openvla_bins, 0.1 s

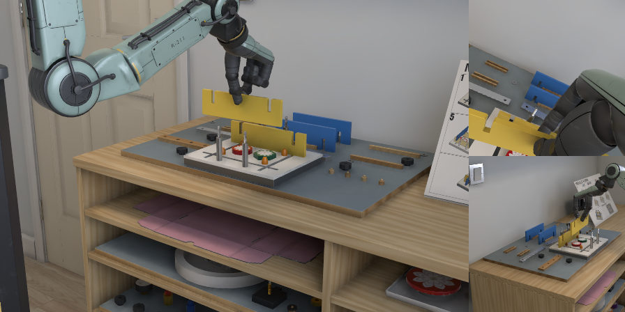R 18 -136 1463, -9 88 47, 70 -28 66, 0, tips 19 44 148, 23 65 150, 8 54 76, -13 52 68. Base. Camera 495, 0 -95 -31

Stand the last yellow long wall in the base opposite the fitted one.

127 144 122 128 128 128 0 128 128 128 128 128 128 128 128 128 128 128 128 128 128 128
